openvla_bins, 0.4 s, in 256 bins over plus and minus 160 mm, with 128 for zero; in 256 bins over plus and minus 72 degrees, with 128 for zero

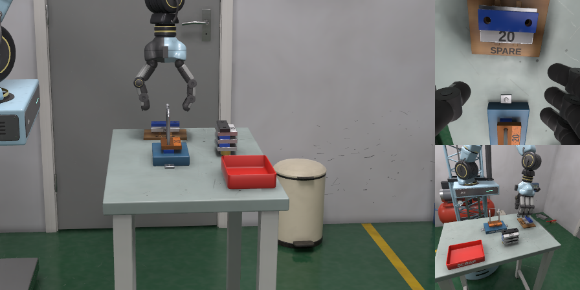R -139 -116 1965, 0 99 14, 100 -1 6, 89, tips 0 -56 176, 30 54 178, 0 56 179, -30 54 178. Camera 533, 1 -96 -27

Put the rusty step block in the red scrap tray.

140 117 41 136 126 129 149 128 128 128 128 128 128 128 128 128 128 128 128
